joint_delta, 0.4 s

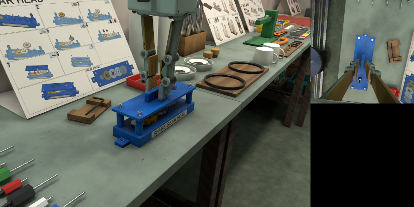R joints -20 58 94 0 28 -71, 814 286 94, 0 0 -100, 100 2 0, 23. Torso joints 233. Base. Camera 464 774 331, 53 -73 -42, -80 -60 4

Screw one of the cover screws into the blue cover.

R501484503500513495491 B500500500
